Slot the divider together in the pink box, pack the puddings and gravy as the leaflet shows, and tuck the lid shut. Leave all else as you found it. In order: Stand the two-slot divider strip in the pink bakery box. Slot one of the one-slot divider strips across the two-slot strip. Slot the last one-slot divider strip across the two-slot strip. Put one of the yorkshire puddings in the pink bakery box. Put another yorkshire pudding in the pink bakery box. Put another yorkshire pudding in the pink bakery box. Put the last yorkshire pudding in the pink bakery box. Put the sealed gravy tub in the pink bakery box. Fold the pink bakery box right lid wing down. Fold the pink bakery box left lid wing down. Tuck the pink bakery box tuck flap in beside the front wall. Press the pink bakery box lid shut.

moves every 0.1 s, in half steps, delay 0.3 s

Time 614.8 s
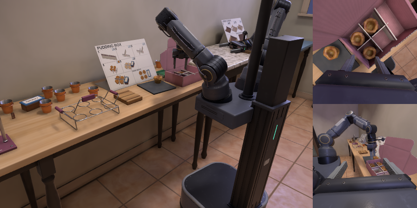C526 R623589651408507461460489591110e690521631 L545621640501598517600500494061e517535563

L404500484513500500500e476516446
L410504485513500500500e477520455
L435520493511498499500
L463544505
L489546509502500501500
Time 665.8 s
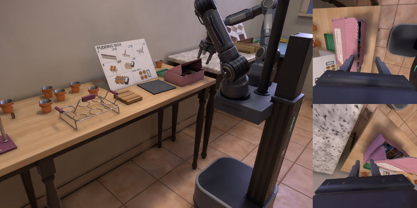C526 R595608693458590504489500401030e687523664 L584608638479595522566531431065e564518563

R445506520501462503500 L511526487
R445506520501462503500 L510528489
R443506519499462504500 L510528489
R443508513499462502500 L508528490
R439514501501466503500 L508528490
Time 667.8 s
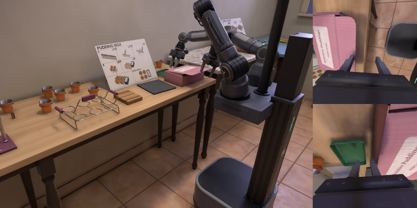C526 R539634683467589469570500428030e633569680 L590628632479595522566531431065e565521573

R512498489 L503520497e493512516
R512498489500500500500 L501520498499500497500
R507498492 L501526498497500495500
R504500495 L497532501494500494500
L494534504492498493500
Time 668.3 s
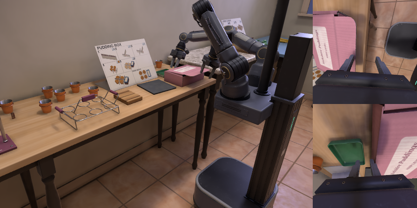C526 R540634682467589469569501428030e635568681 L590630632479595521566530431065e564523575

L491534508490498492500
L486530512492500493500
L482524517494500494500
L479514520497500495500
L479508520497500497500
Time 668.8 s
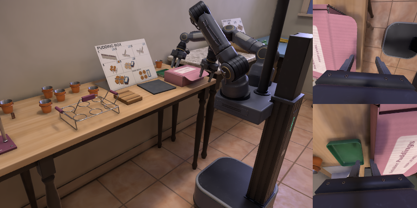C526 R541634681467589469569501428029e636568681 L589638633484597516568522430065e560528580

L484502516
L494498506
L509494490
L523492476
L530496468
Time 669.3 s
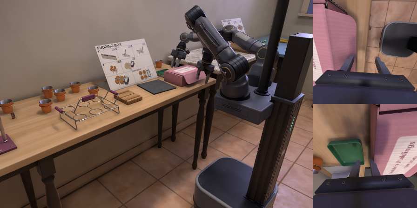C526 R541634682466589469569501428029e636568681 L585642637489599511568516429064e556533583

L530504468
L525512475
L519514481
L510510489
L503502497
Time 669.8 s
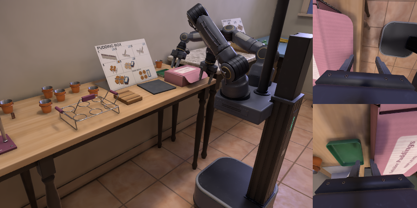C526 R541634681467589469569501428030e636568681 L590641631488599512568517429065e559530582

L491496510
L481490521
L475482525
L474470527501500498500
L474460527499500497500
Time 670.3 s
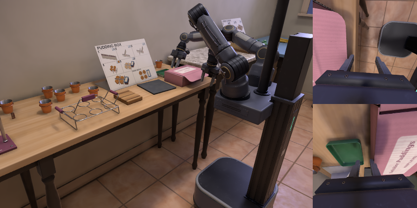C526 R541634681467589469569500428030e636568681 L592643630488599512568517429065e560530584

L474454529497500497500
L474456529495500496500
L471460531496500494500e478510489
L468470534496500494500e476518496
L472482529
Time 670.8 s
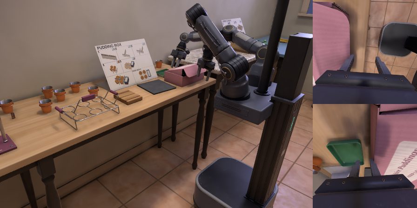C526 R541634682467589469569501428029e636568681 L586636636490599510569514429065e557530579

L497488503
L526486473503502503500
L544470455508502507500
L545454452513500511500
L533428464516500516500
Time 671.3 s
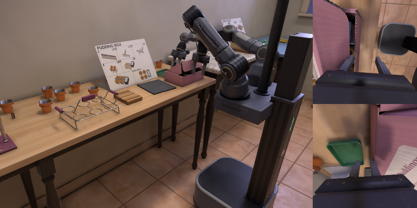C526 R541634682467589469569501428029e636567681 L580629642494600507569509428065e553532578

L513414487517500518500
R501498498 L484418518518500516500
L459436543515500513500
L438450562511500512500
L436462567510500509500e484514516
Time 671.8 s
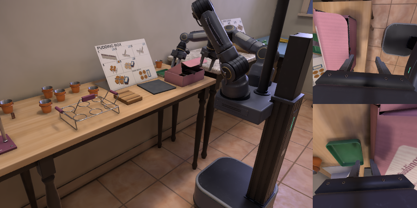C526 R541634681467589469569500428030e636568681 L588615634483597518567525430065e563519566

L446472556508500507500
L460478539506500506500
L479488518
L494494506
hold
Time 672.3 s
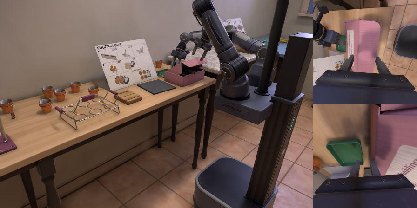C526 R541634681467589469569500428030e636568681 L575603648474592528564538433065e562519565

hold
L499524502
L496548505
L494556506
L491546508
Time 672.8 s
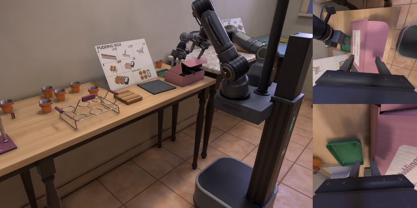C526 R541634681467589469569500428030e636568681 L572601651472591529563540434065e562520566

L491538510499500497500
L487530513497500497500
L484526516495500496500
L484522516495500496500
L487518513497500497500
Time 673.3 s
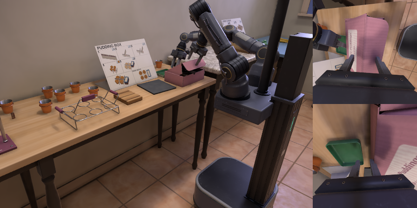C526 R541634681467589469569500428030e636568681 L569614654474592528564538433066e559525573

L494518506499500497500
L497520501
L503524497
L504524495505498504500
L504522495506500506500e499506508
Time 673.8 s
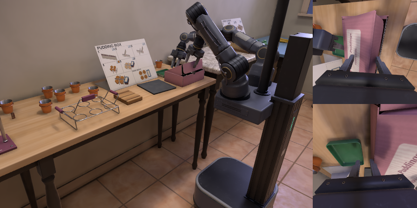C526 R541634681467589469569501428030e636568681 L567619656477594524565534432066e557528576

L503512497
hold
L506498494503500503500
L513496487
L516492482503500503500
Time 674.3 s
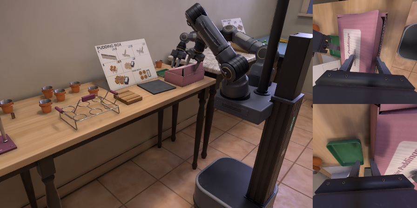C526 R541634681467589469569501428030e636568681 L568624655475593526564536433066e556529578

L517490480
L517496480
L514504483
L509516490
L506528494
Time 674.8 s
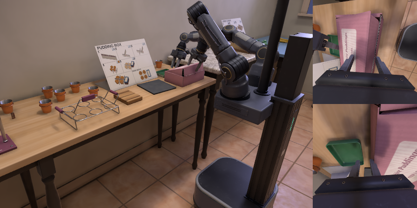C526 R541634681467589469569500428030e636568681 L571623652473592528564539433065e558527576

L503522497
hold
hold
hold
L501512498
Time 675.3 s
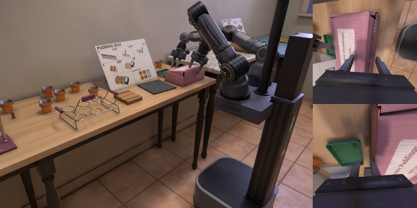C526 R541634681467589469569500428030e636568681 L572627650473592528564539433065e559527578

L501524498
L501528498
L500524500
L500520500
L501516498
L501510498
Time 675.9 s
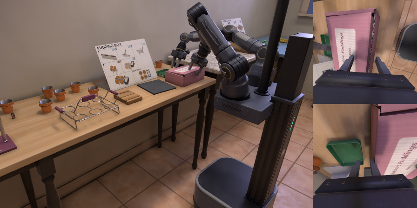C526 R541634681467589469569500428030e636568681 L572632650473592528564539433065e559529580

hold
hold
hold
R505472512 L508472490
R508446526 L514444482501500498515
R517434531500504500500 L511432474502496494500
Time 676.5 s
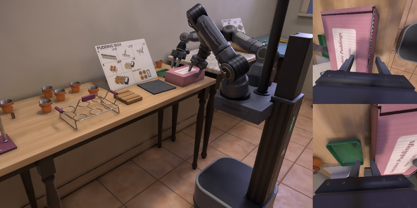C526 R541634681467589469569500428030e636568681 L572635651473592528564539433065e558530582

R529438528501506498500 L502440469503492490500
R547444530501512498500 L488450460504484482500
R567448528501518498500 L478458453504480474500
R582452527503522497500 L470462450506478470500
R592452526503526497500 L469464448507476471500e484490406
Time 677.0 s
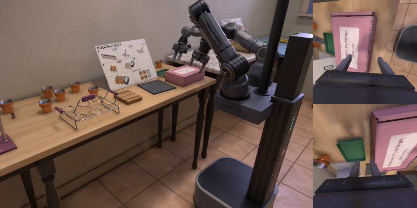C526 R544622687467589470568500426030e638562681 L574623646476593528567537436080e559524572

R599454526501528496500 L467464447508474469500
R597456525501526496540 L467464447506474468500
R580464520501522496540 L467462447506476468500
R555474512501516498540e547476490 L470464450506478470500
R531486508501508498540 L474470458506480475500
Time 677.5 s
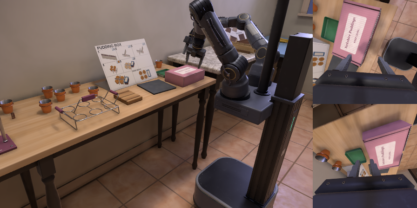C526 R565610695463590478551500414030e661547683 L566613633493595531586521453080e557519548

R512494502501502498536 L482478471504486482500
L490488484501492490500
hold
hold
hold
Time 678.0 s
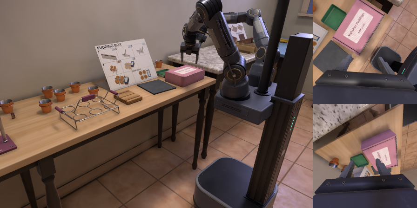C526 R578604698463591484540500408070e672540680 L559605622509593536596502471080e561517530

hold
hold
hold
hold
hold
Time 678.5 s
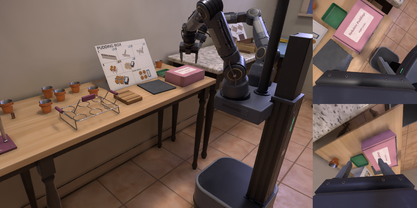C526 R578604698463591484540500408080e672540680 L558604621511593536596500472080e562517530

hold
hold
hold
hold
hold
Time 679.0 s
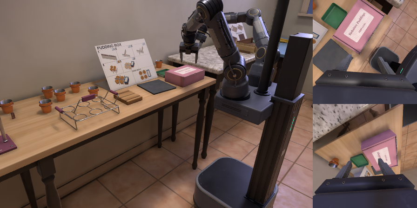C526 R578604698463591484540500408080e672540680 L558604621511593536596500472080e562517530

done
